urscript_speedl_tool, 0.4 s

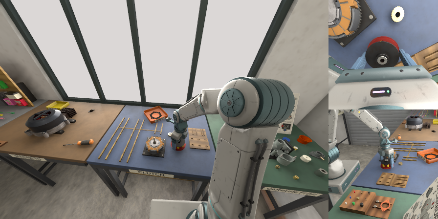R 89 584 433, 1 100 0, 60 0 80, 90. Base. Camera 618, 0 60 80, 100 0 0

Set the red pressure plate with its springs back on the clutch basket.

speedl(in_tool([0.004, -0.002, -0.146, 0.00, 0.00, 0.00]), a=5)
rq_move(56)
set_base([0.000, 0.000, 0.000])
